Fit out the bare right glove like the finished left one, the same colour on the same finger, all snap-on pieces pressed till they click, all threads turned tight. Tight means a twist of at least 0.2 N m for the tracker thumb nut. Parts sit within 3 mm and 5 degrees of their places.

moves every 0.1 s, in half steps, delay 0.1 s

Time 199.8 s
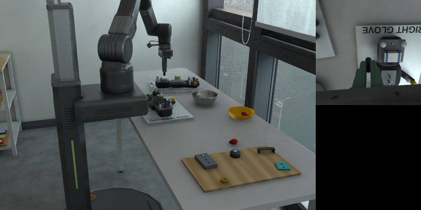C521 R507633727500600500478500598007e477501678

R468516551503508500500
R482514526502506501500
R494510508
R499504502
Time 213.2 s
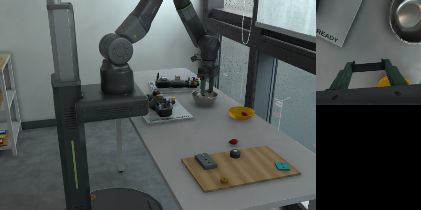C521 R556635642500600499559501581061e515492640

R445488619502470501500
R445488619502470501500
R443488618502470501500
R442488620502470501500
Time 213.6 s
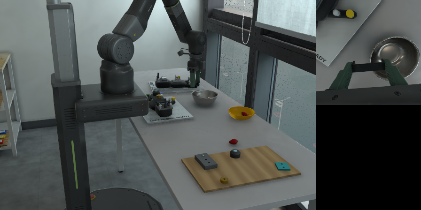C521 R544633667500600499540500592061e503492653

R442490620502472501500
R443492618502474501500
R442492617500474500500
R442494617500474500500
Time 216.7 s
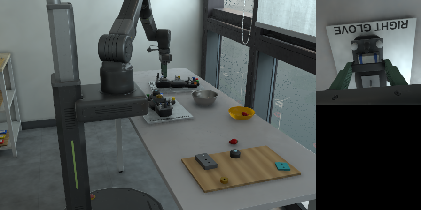C521 R509644740500600500485500599061e479513688

R498516499
R498518499
R500520497
R500522497
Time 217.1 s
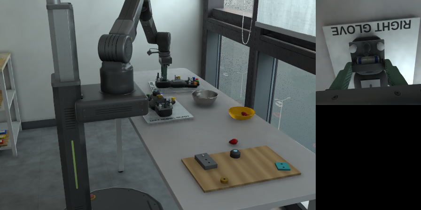C521 R509647740500600500485500599061e479516690

R500522497
R500528497
R500528497
R500524497500500500500
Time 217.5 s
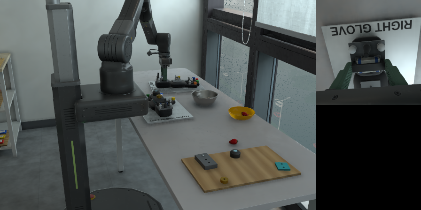C521 R509648740500600500484500599061e479517690

R500512497
R500498497
R500496497
hold
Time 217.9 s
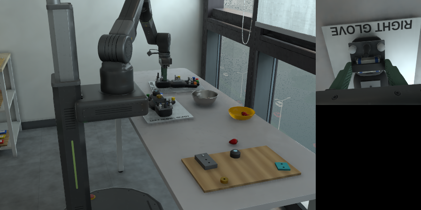C521 R509648740500600500485500599061e479516690

R500494497
hold
R500498497
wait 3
R500498497500500500510
R500498497500500500508
hold
hold
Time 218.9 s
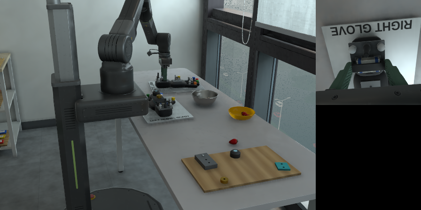C521 R509648740500600500485500599061e479516690

R500496497
R498474499
R500446497
R511430476500504500500
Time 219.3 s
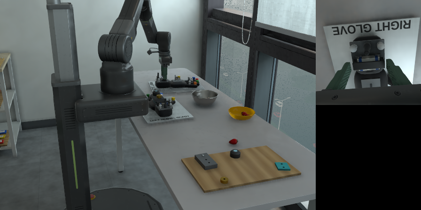C521 R509644740500600500485500599069e479515689

R525428446500510500500
R541448412500516500500
R551472390500518500500
R558492377500520500500
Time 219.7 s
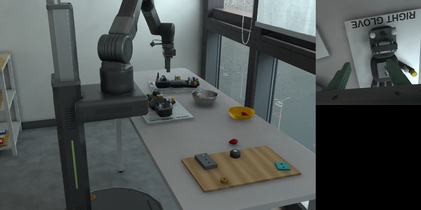C521 R515632726500600500493500600069e481503679

R559498376500520500500
R556500376498522499500
R556502376498524499500
R556502376500524500500
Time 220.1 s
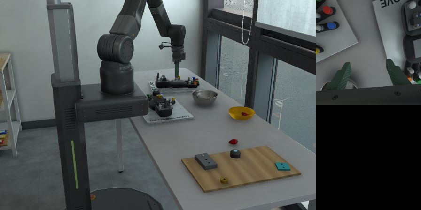C521 R527632700500600500509500600069e490495667

R557504375500524500500
R556504376498526499500
R556506376498528499500
R556508376498528499500
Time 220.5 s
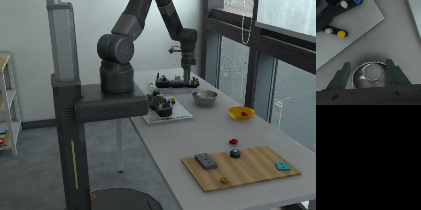C521 R541633671500600500530500595069e503492653

R554508375498530499500
R554508375498530499500
R554508375500530500500
R554510375500530500500
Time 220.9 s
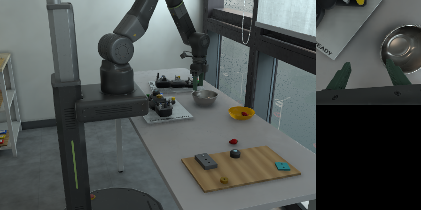C521 R551635648500600500547500588069e512492643

R554510375498530499500
R554512375498532499500
R553512377498532499500
R553512377498530499500
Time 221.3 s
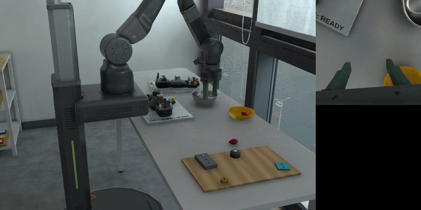C521 R563637621500600501567500575069e523494627

R554512375498530499500
R554512375498532499500
R553512377498532499500
R552514375499530502500
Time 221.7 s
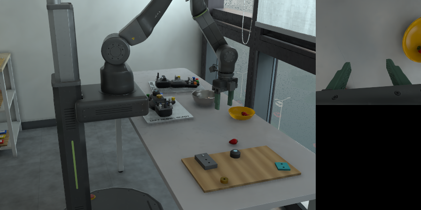C521 R574640595500600501582500558069e532498610

R552514375499530502500
R553514377498528499500
R550514377498528499500
R550516377498528499500
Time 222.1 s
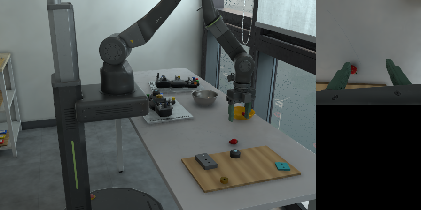C521 R585643568500600501592500539069e539506593

R550516377498526499500
R549516379498524499500
R548516377498524499500
R548518377498524499500
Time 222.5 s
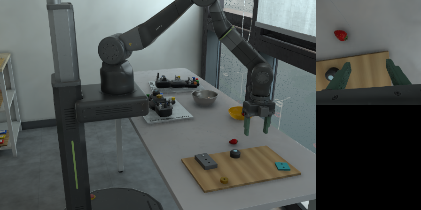C521 R596647541500600500598500520069e544517576

R546520379498522499500
R543520389500520500500
R539520401498518499500
R528518425498516499500
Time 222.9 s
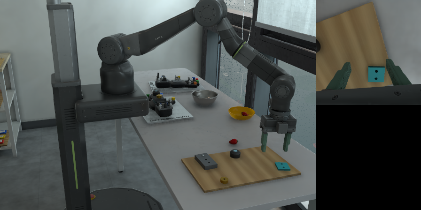C521 R606652516499600501600501504069e548533562

R518516451498514499500
R508512476498510499500
R502508491
R500502500
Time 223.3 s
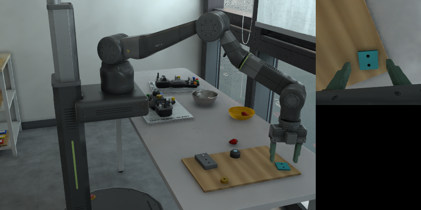C521 R610655507499600500600501495069e549545555

hold
hold
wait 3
R496498505
hold
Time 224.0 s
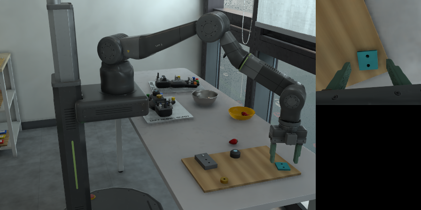C521 R610656507500600500600500495069e549546555

hold
hold
R497510500500500500483
R497522500
R497524500
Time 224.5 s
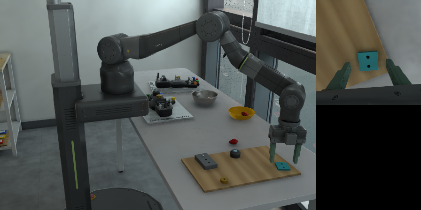C521 R610656507500600500600500495069e550546556

R499514502
R498506503
hold
hold
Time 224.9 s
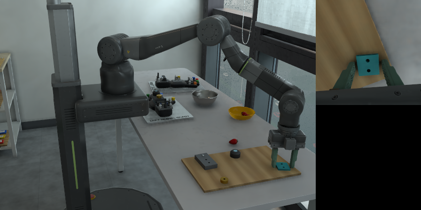C521 R610660507500600500600500495052e550549555

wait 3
R497498500501500498460
R497498500501500498460
R497498500500500500460
hold
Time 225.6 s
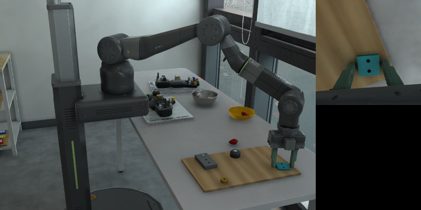C521 R610661507500600500600500495052e550549555

R499498502500500500460
hold
R495488509500496500500
R489470524500492500500
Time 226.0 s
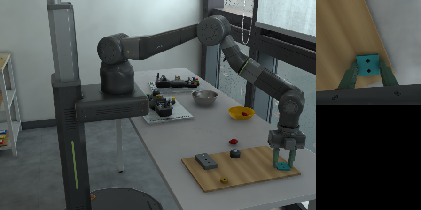C521 R610661507500600500600500496041e550549555

R481458554498486499500
R468462587500484500500
R460468613500482500500
R456474625500480500500
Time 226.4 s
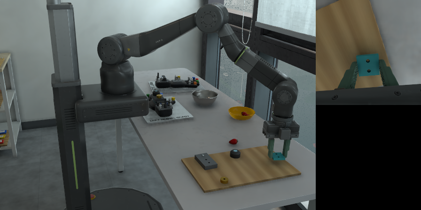C521 R606654518500600500600500504041e549536561

R453476628500478500500
R452478627502476501500
R454480627502476501500
R454482627502476501500
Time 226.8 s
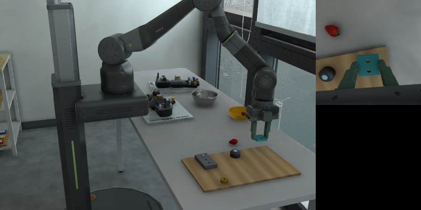C521 R597649545501600500598500520041e546519576

R453484628500474500500
R453484628500472500500
R453484628502472501500
R453484628502472501500
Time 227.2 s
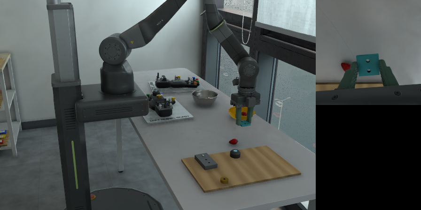C521 R587646572500600500592500539041e542509593

R453486628502470501500
R455486630500470500500
R454486627500470500500
R454486627502470501500
